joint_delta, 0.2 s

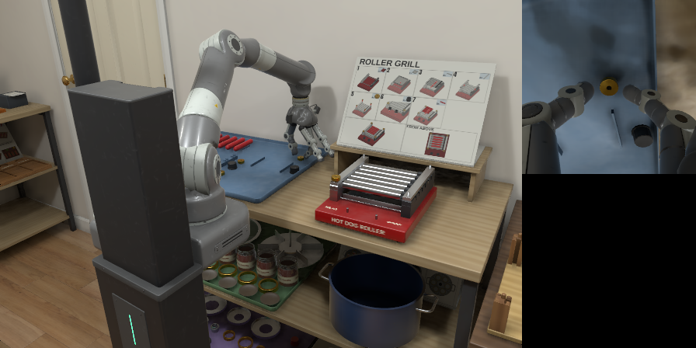R joints -30 52 -34 70 7 78 74, 723 136 39, -1 1 -100, -19 -98 0, 35, tips 0 -31 176, 30 125 157, 0 28 178, -30 124 157. Torso joints 696. Base. Camera -592 -725 620, 72 58 -39, 61 -79 -5

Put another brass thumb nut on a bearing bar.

R501507503506510483503499t500500500i500500500m500500500r500500500
